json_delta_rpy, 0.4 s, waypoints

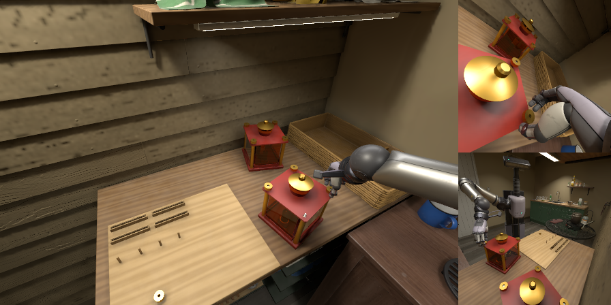R 529 -299 157, -1 0 -100, 96 -27 -1, 32, tips 12 17 104, 20 61 105, 6 61 105, -9 34 55. Base. Camera 137 -4 594, 79 -2 -61, -2 -100 0

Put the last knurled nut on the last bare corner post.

{"arm": {"position": {"x": -1.0, "y": 2.1, "z": 15.0}, "rotation": {"roll": 0.1, "pitch": 0.0, "yaw": 0.5}, "grip": 0.43, "thumb": {"thumb_x": 1.0, "thumb_y": -2.0, "thumb_z": 0.0}, "index": {"index_x": 0.0, "index_y": 2.0, "index_z": 0.0}, "middle": {"middle_x": 0.0, "middle_y": 2.0, "middle_z": 0.0}, "ring": {"ring_x": 0.0, "ring_y": 0.1, "ring_z": -0.5}}}
